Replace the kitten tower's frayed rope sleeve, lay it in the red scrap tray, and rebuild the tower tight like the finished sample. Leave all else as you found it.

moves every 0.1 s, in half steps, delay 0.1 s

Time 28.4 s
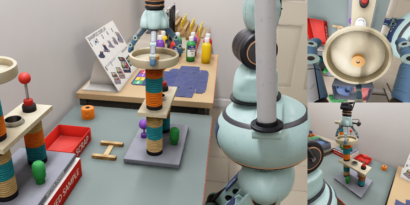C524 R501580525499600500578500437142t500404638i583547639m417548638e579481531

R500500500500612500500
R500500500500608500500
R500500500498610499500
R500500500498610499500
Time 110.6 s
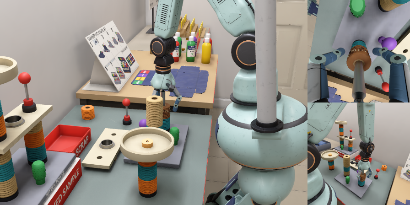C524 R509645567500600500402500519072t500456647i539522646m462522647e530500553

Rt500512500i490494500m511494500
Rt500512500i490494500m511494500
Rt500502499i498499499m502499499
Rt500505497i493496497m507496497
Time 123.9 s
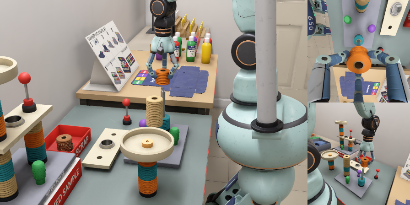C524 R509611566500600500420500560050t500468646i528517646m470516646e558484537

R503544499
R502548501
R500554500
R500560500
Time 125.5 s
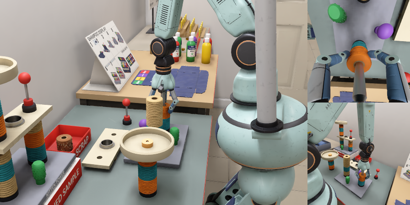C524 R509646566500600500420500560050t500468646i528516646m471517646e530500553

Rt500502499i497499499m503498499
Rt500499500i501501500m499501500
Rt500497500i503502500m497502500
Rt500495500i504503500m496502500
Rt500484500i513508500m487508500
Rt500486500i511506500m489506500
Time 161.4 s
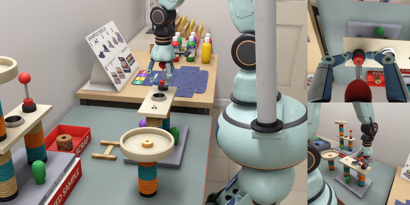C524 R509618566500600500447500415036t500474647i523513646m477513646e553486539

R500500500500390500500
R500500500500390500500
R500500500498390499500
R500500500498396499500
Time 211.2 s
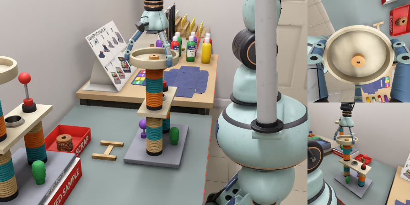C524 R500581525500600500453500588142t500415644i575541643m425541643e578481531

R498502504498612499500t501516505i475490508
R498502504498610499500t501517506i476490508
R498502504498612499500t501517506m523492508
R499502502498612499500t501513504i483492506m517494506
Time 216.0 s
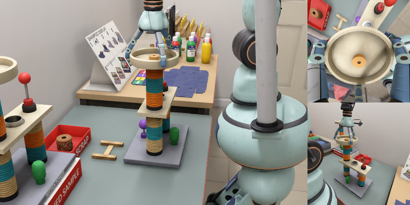C524 R500581525500600500598500482142t500414645i577544643m422545642e578481531

Rt500508502i481489507m521488508
Rt500513504i472483509m530483510
R499502502500506500500t500514504i474485508m528485509
R497502501500542500500i475487508m526486509
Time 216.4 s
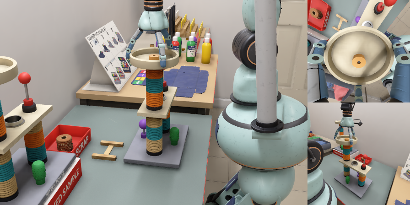C524 R501581525500600500598500482142t500416645i575542644m424543643e578481531

R497502501500584500500
R497502501500604500500
R498502499502612501500m526485509
R497502501502612501500
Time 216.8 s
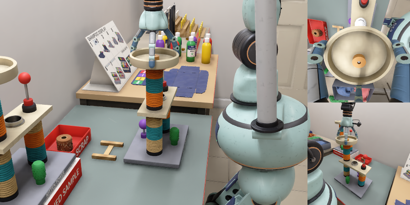C524 R501581525501600500577499436142t500416644i574542644m424544643e578481530

R497502501500610500500
R496502500500612500500
R496502500502612501500
R496502500503612499500i473488508m524485508
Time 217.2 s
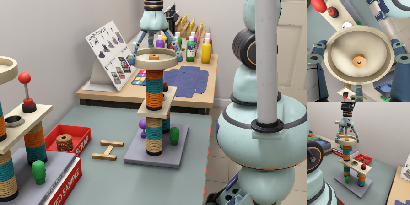C524 R501581525500600499505499400142t500416644i575542644m425544643e578481530

R495502502501610498500
R495502502503610499500
R497502503503610499500t500515505i473489508m522485508
R497502503501612498500
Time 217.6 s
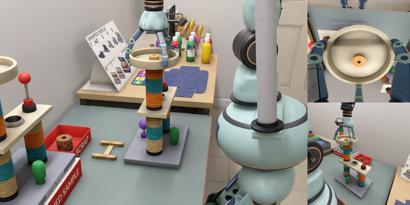C524 R501581525500600500431500428142t500415644i575541644m425543643e578481531

R497502503501610498500
R497502503501612498500
R497502503501610498500
R497502503501612498500i474491508
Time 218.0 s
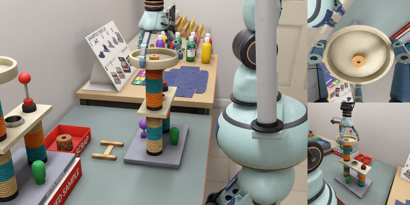C524 R501581525499600500400499502142t500414644i575541644m425542643e579481531

R497502503501612498500
R498502504499612497500
R498502504499610497500
R498502504499612497500
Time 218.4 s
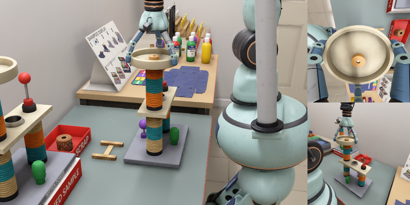C524 R500581525499600500433499574142t500414644i574541644m424541643e578481531

R498502504499612497500t501517505i477490507
R498502504499612497500
R498502504498612499500
R499502502498610499500
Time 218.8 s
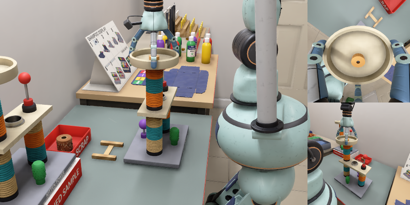C524 R500581525500600501510499600142t500414644i573541645m423541643e578481531

R499502502498612499500t500514505i483492506m520490508
R499502502498612499500t500505502i494497503m507496504
R499502502500606500500t500499499i501500500m499500500
R497502501500570500500t500497498i502501500m498501499
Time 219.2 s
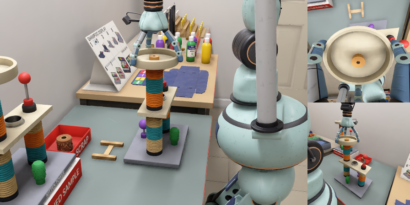C524 R500581525500600501580499561142t500415644i573542644m422542643e578481531

Rt500495496i504501498m497501497
R500502500497506501500t500489493i511506492m494505493
R500500500t500492496i510506491m493506492
R500500500500500500500t500496498i506504495m495505495
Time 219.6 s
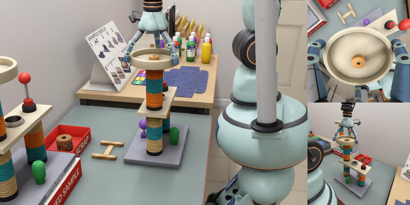C524 R500581525500600500594500533142t500409640i579544642m418544639e577481531

Ri500501499m501501501
R500500500500494500500m503499503
R500500500500458500500m504499503
R500500500500416500500
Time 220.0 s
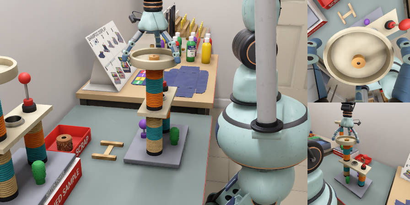C524 R500581525500600500594500534142t500405638i584548637m415548636e577481530

R500500500500394500500
R500500500500390500500
R500500500498390499500i499500501
R500500500498390499500
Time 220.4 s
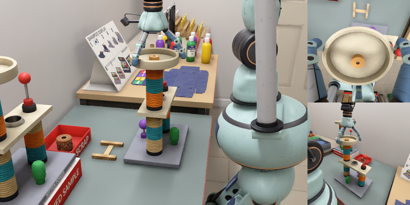C524 R500581526500600501549499587142t500405638i583548637m417548638e578481531

R500500500500390500500
R500500500500390500500
R500500500498390499500
R500500500498390499500
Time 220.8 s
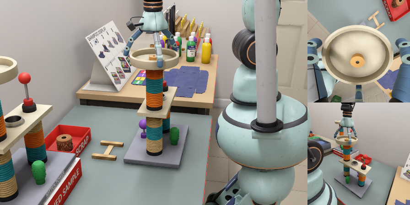C524 R500581525500600501469499595142t500405638i583548638m417548638e577481531

R500500500500392500500
R500500500500390500500
R500500500498392499500
R500500500498392499500
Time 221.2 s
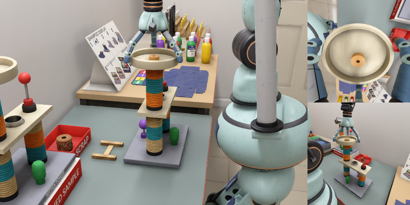C524 R500581525500600501409500542142t500405638i582548638m417548638e578481531

R500500500500392500500
R500500500500390500500
R500500500500390500500
R500500500498390499500
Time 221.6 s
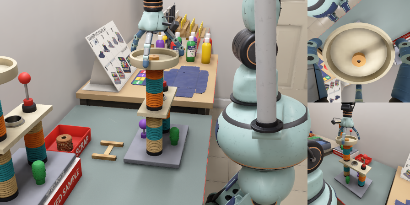C524 R500581525500600500407500462142t500405638i582548638m417548638e578481531

R500500500498390499500
R500500500500392500500
R500500500500390500500
R500500500500390500500
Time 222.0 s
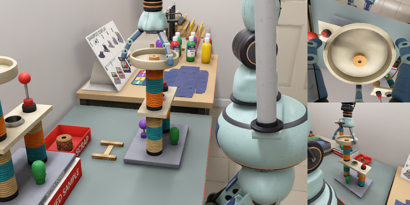C524 R500581525500600500465500406142t500405638i582548638m417548638e577481531

R500500500500390500500
R500500500500392500500
R500500500498390499500
R500500500498390499500
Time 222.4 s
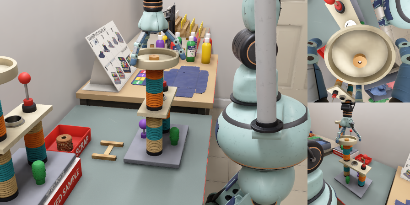C524 R500581525500600501544500410142t500405638i582548638m417548638e577481531

R500500500499390502500
R500500500499394502500
R500500500500432500500
R500500500500474500500
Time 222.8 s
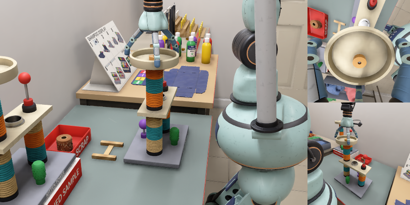C524 R500581525500600500595500470142t500405638i582548638m417548638e578481531

R500500500500496500500
Rt500503503i496497504m503498503
Rt500510507i489493508m509494507
Rt500510507i489493508m510494507
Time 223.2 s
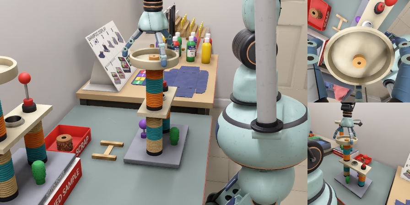C524 R500581525500600500598500482142t500405638i582548639m418548638e578481531

Rt500511506i488493505m510494506
Rt500509503i499500500m499501499
Rt500502500i495498502m503499502
Rt500503500i486493506m513493506
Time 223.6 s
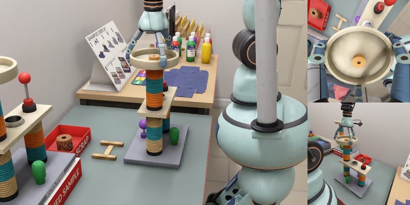C524 R500581525500600500598500481142t500416645i576543643m421545642e578481531

Rt500508503i476486509m524486510
R500500500500504500500t500512504i472484509m528484510
R497502501500542500500t500513504i473486508m526487509
R497502501500584500500
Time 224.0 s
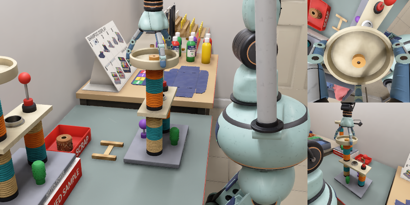C524 R501581525500600500598500480142t500416645i574542644m423543643e578481531

R497502501502606501500m525488508
R497502501502612501500
R497502501502612501500
R496502500502612501500
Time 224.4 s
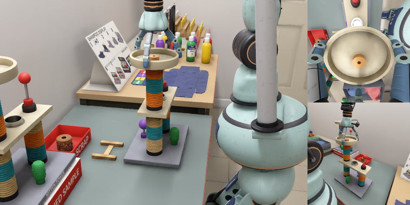C524 R501581525500600500562500422142t500417645i574542644m424544643e578481530

R496502500500610500500
R496502500500612500500
R496502500503610499500i472489508m522487508
R497502501503612499500
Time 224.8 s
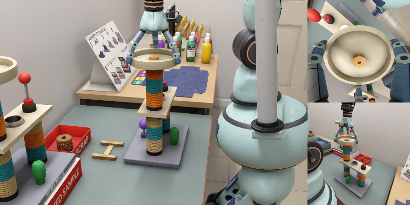C524 R501581525500600499485499401142t500417645i575541644m424544643e578481530

R497502503501610498500
R497502503501612498500
R495502502503612499500
R495502502503610499500
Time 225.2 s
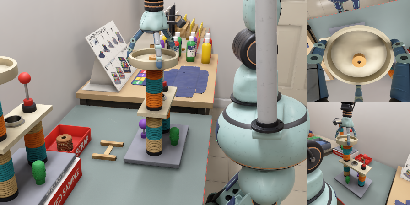C524 R501581525500600500417500444142t500416645i575541644m424543643e578481530

R497502503501612498500
R497502503501610498500
R496502505501612498500i472491508m522489508
R496502505499612497500
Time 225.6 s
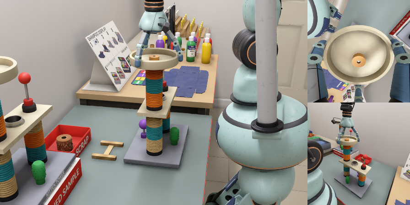C524 R501581525499600500403499522142t500415644i574541644m424542643e578481531

R497502503499612497500
R498502504501612498500
R498502504499610497500t500515505i475491507m524491508
R498502504499612497500
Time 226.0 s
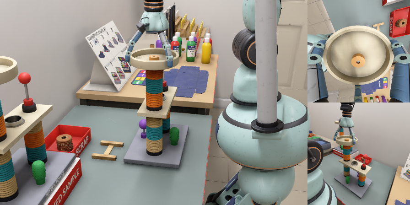C524 R500581525499600501450499587142t500415644i573541645m423541643e578481531

R498502504498612499500
R498502504498610499500
R499502502498612499500
R499502502498610499500t500513504i481492506m519493507
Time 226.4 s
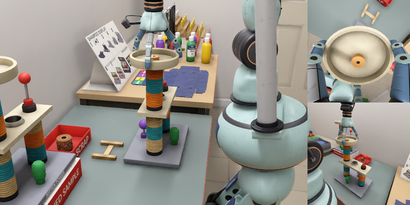C524 R500581525500600500530500595142t500415644i573541645m422542642e578481531

R499502502500610500500t500504501i493497503m507497503
R499502502500606500500t500498499i501500500m499500500
R499502502498570499500t500496498i502501500m498501499
R500502500498526499500t500494497i503501499m497502498
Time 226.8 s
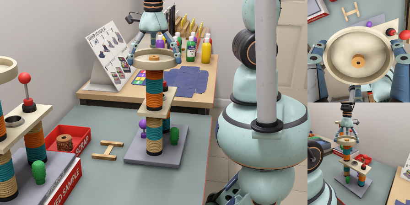C524 R500581525500600501590500544142t500415644i574543644m421543641e578481531

Rt500489493i510506492m493506493
R498500499t500492495i510506491m492507492
R500498500500496500500i507505494m496504496
R500488500500462500500t500499500i501501499m502500502
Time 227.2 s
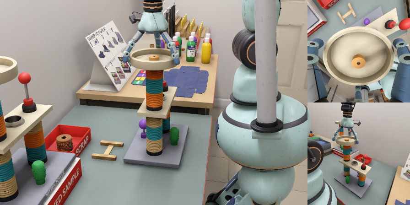C524 R500582525500600500594500533142t500405638i582547639m414548636e577481530

R500476500500420500500m505498504
R500470500500398500500
R500470500500390500500t500504503i496498503m505498503
R500480500498390499500t500512508i489494508m511494508
